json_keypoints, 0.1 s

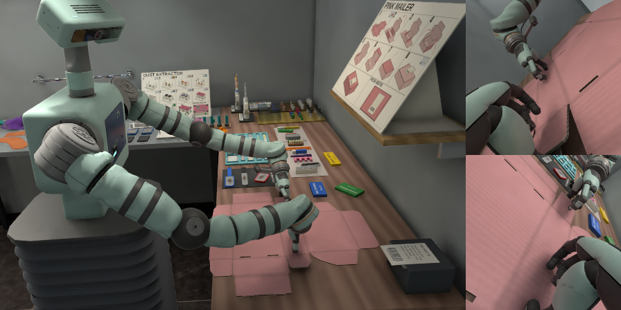R 562 -78 -2, 0 0 -100, 18 98 0, 28, tips 13 12 91, 13 67 91, 5 37 63. L 569 129 10, 4 -33 -94, -10 94 -33, 29, tips 13 -11 91, 13 -68 91, 5 -37 62. Base. Camera 373 -977 688, 3 92 -40, 100 -5 -6
{"right": {"points": [561.6, -78.2, 117.9, 557.3, -101.2, -2.2, 565.9, -54.2, -2.0], "thumb": [12.5, 11.6, 90.7], "index": [13.0, 67.4, 91.2], "middle": [5.2, 36.7, 62.9]}, "left": {"points": [565.0, 169.0, 123.1, 567.1, 152.1, 1.9, 571.7, 106.6, 18.0], "thumb": [12.8, -11.1, 90.9], "index": [13.0, -67.8, 91.5], "middle": [5.2, -36.6, 62.2]}, "base": [0.0, 0.0, 0.000]}

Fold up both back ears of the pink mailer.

{"right": {"points": [561.2, -78.5, 113.3, 556.7, -101.7, -6.7, 565.4, -54.4, -6.6], "thumb": [12.5, 11.0, 90.7], "index": [12.6, 68.3, 91.3], "middle": [5.2, 36.7, 63.0]}, "left": {"points": [564.7, 158.7, 138.4, 566.5, 141.3, 17.2, 571.4, 95.9, 33.5], "thumb": [12.9, -11.5, 90.1], "index": [12.8, -67.4, 91.8], "middle": [5.2, -36.6, 62.3]}, "base": [0.1, 0.2, 0.000]}
